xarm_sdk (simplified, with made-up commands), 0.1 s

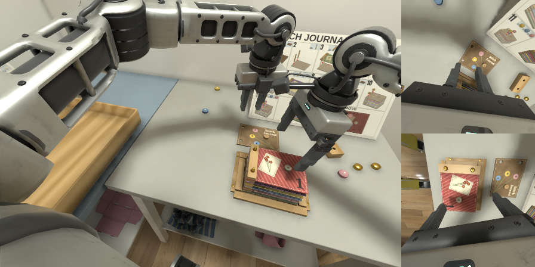R 438 -43 132, -5 12 -99, 91 42 0, 108. L 548 78 129, 6 3 -100, 50 -87 0, 34. Base. Head 25 46. Camera 113 34 438, 63 30 -72, 43 -90 0
right.set_servo_cartesian([437.7, -42.8, 132.0, 179.8, -7.5, 115.1])
right.set_gripper_position(832)
left.set_servo_cartesian([548.3, 77.6, 129.2, -180.0, -4.0, 29.7])
left.set_gripper_position(264)
base.move(0.0, 0.0, 0.0)
head.move(25.2, 45.9)

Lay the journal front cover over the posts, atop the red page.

right.set_servo_cartesian([470.1, -98.9, 123.0, 180.0, -5.5, 129.6])
right.set_gripper_position(523)
left.set_servo_cartesian([554.1, 42.8, 117.2, -180.2, -6.5, 29.7])
base.move(0.0, -0.1, 0.0)
